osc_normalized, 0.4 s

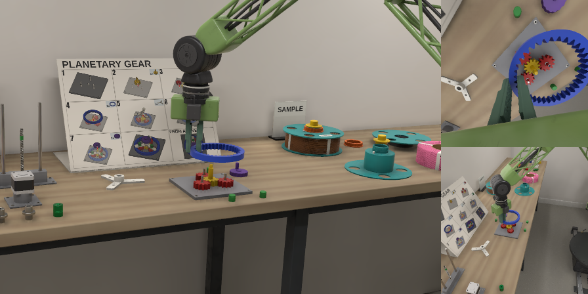R 945 99 80, 0 0 -100, -84 -54 0, 13. Base. Camera -38 1381 521, 56 -79 -25, -81 -59 6

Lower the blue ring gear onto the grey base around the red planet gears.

[0.037, 0.074, -0.278, 0.000, 0.000, 0.000, 1.00, 0.000, 0.000, 0.000]
